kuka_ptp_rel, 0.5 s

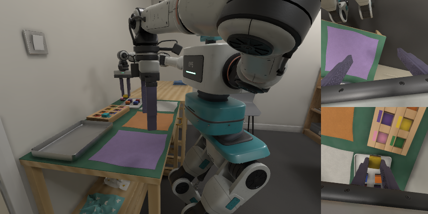R joints 106 77 -99 94 -86 96 -51, 426 -467 107, -1 0 -100, 93 -36 -1, 31. L joints 116 48 -93 121 113 -95 74, 350 175 182, 0 0 -100, 0 100 0, 128. Torso joints 266. Base. Camera 403 622 357, -19 -93 -31, -98 20 -1

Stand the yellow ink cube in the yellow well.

R: PTP_REL {A1 -4.16, A2 -17.50, A3 1.14, A4 -15.35, A5 1.56, A6 -2.61, A7 6.23}
R: GRIP(26.7)
L: PTP_REL {A1 -0.01, A2 -0.03, A3 -0.01, A4 -0.05, A5 0.00, A6 0.00, A7 -0.03}
